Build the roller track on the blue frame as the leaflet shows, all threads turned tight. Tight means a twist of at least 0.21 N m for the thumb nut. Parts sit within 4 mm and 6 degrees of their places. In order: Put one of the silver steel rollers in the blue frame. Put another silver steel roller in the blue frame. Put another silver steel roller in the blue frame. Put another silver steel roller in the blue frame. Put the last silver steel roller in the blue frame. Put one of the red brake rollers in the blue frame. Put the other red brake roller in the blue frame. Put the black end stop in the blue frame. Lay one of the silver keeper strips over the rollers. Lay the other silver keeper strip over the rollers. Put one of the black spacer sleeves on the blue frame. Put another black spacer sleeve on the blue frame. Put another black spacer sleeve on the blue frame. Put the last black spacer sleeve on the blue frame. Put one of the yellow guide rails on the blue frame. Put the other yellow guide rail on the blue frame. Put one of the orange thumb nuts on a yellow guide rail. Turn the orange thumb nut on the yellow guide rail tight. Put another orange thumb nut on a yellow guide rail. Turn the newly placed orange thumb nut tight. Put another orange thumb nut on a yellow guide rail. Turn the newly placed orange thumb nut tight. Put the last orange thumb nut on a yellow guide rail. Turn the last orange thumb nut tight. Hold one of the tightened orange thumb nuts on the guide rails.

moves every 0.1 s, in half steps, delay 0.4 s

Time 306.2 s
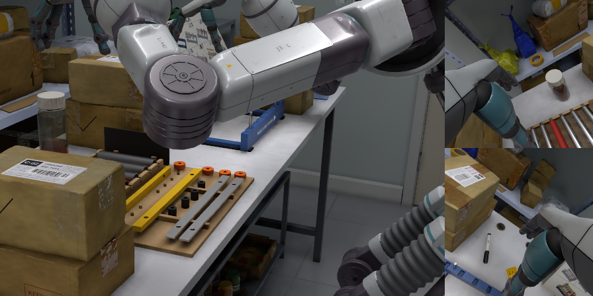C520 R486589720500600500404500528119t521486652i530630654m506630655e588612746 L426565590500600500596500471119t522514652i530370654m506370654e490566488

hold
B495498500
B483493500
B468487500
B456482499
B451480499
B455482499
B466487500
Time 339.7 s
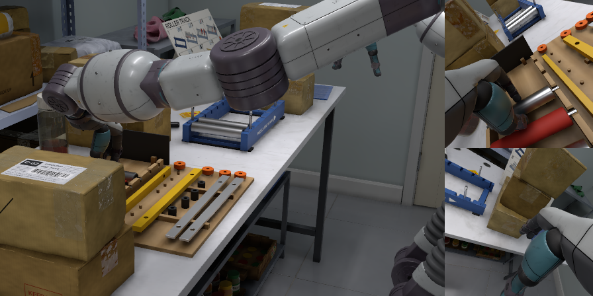C520 R615610756500600500419500559119t521486652i530630654m506630655e725600687 L440642602500600499467499406016t521467653i523416655m509446593e517560520

hold
hold
Lt500504501
hold
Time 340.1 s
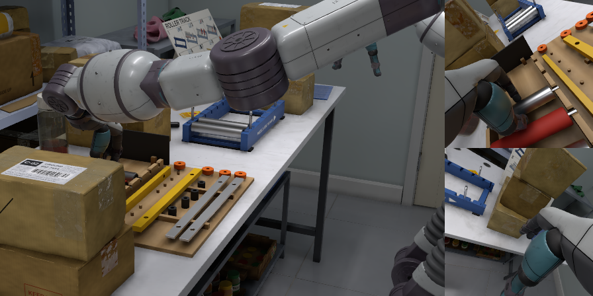C520 R615610756500600500419500559119t521486652i530630654m506630655e725600687 L440642602500600500467499406016t521467653i523416655m509446593e517560520

hold
hold
hold
hold
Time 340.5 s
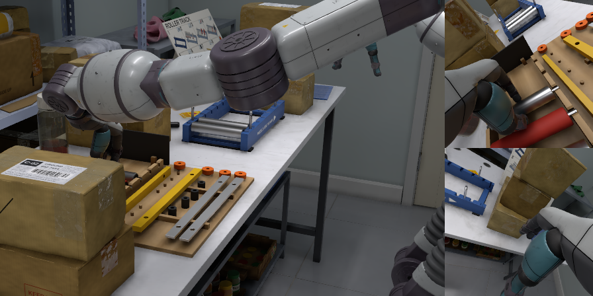C520 R615610756500600500419500559119t521486652i530630654m506630655e725600687 L440642602500600500467500406016t521467653i523416655m509446593e517560520

hold
Lt501505500
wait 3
Lt500504501
hold
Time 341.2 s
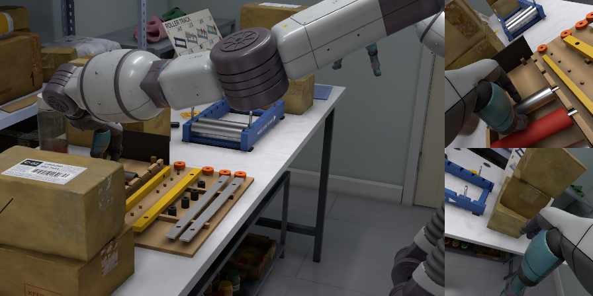C520 R615610756500600500419500559119t521486652i530630654m506630655e725600687 L440642602500600500467500406017t522468653i523416655m509446593e517560521

hold
Lt500503501i500503500
Lt500501500i501506500
hold
Li501506500
Lt500497500i500504499
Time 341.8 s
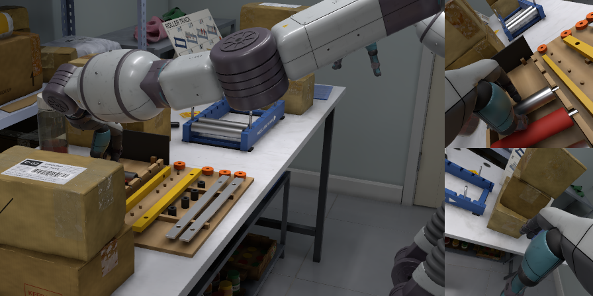C520 R615610756500600500419500559119t521486652i530630654m506630655e725600687 L440642602500600500467500406017t522468653i523416655m509446593e517560521

Lt501491498i501509497m500500497
Lt501485496i502514495m500501496
Lt501484496i502515495
L500498500m500500496
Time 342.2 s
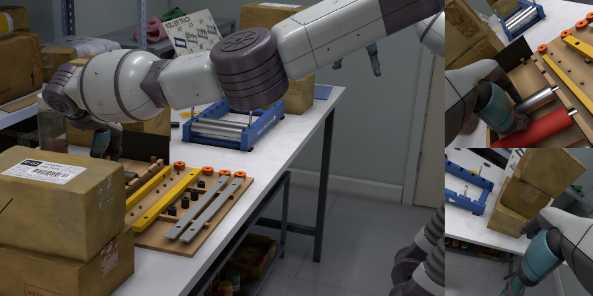C520 R615610756500600500419500559119t521486652i530630654m506630655e725600687 L440642602500600500467500406014t522468653i524421656m509446593e517560520

L500486500m500500496
L500472500m500500496e496482489
L500458500m500500496
L502444501
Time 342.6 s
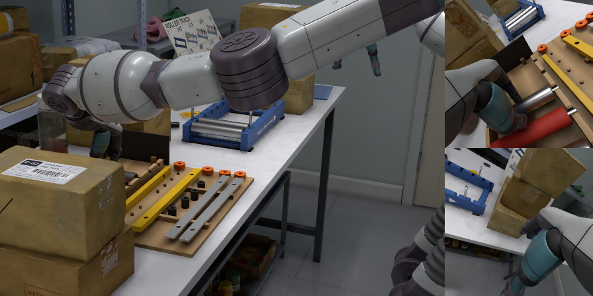C520 R615610756500600500419500559119t521486652i530630654m506630655e725600687 L440642601500600500467500406012t521466653i523421655m509446589e518560520

L504426502m500500496
L511408510
L531410527m500500497e497464467
L555426546e500472469
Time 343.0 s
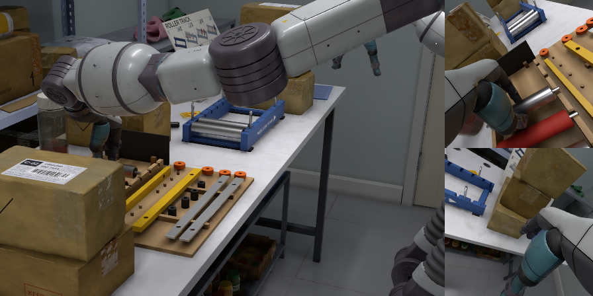C520 R615610756500600500419500559119t521486652i530630654m506630655e725600687 L440635601500600500467500406012t521466653i523421655m509446584e517556517

L576456563t502485497m500499498e506488476
L585480572e507502486
L590498575e506510492
L589500572501502498500e504510497
